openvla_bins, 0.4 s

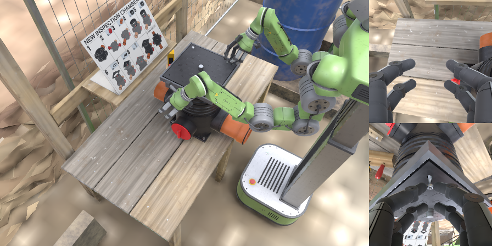R 220 -306 1422, -52 60 61, 25 79 -56, 9, tips 18 -12 147, 18 12 147, -18 13 146, -18 -12 146. L -74 -66 1266, -54 30 78, 45 -68 58, 45, tips 19 30 147, 18 -31 146, -18 -31 147, -18 31 147. Base. Camera 1474, 0 -55 -83

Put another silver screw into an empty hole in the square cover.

129 129 131 128 127 129 12 128 128 128 128 128 128 128 128 128 128 128 128 128 128 128 128 128 128 92 128 128 128 128 128 128 128 128 128 128 128 128 128 128 128
